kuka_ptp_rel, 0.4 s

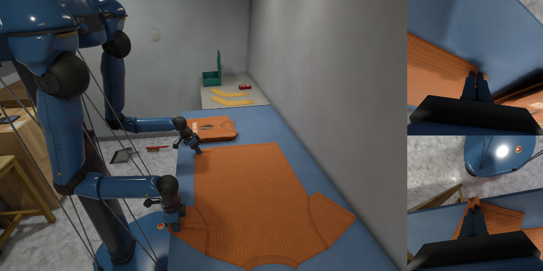R joints 5 -25 116 0 -91 -5, 276 -233 794, 0 0 -100, 0 100 0, 5. L joints -1 -22 112 -9 -68 23, 376 240 798, 37 13 -92, -34 94 0, 8. Torso joints 730. Base. Camera 399 -738 1528, 1 84 -54, 100 -5 -6

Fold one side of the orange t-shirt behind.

R: GRIP(5.9)
L: PTP_REL {A1 -0.72, A2 0.30, A3 -0.11, A4 -0.43, A5 -0.65, A6 0.69}
